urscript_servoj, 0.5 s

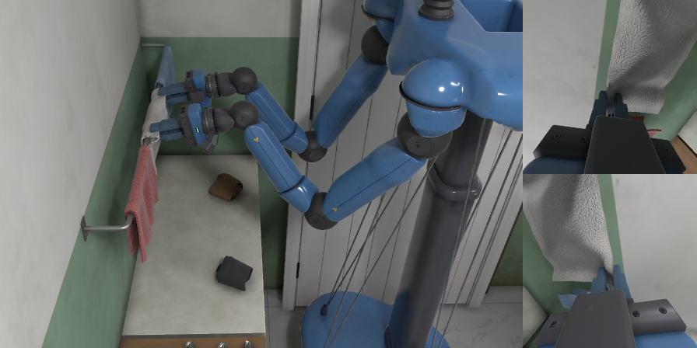R joints -9 23 123 -10 -68 -85, 677 -159 1238, 98 -1 -20, 20 0 98, 16. L joints -27 28 113 -28 -68 -72, 679 17 1235, 98 -1 -21, -21 0 -98, 16. Torso joints 698. Base. Camera 476 1187 2014, -4 -79 -62, -100 4 2
servoj([-0.1523, 0.3961, 2.1470, -0.1686, -1.1853, -1.4782]) # right
rq_move(212) # right
servoj([-0.4762, 0.4832, 1.9801, -0.4971, -1.1788, -1.2579]) # left
rq_move(212) # left
set_torso([0.698])
set_base([0.000, 0.000, 0.0000])

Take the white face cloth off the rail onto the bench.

servoj([-0.1546, 0.3838, 2.1717, -0.1702, -1.1985, -1.4791]) # right
rq_move(231) # right
servoj([-0.4818, 0.4687, 2.0059, -0.5021, -1.1847, -1.2569]) # left
rq_move(230) # left
set_base([0.000, 0.000, 0.0001])
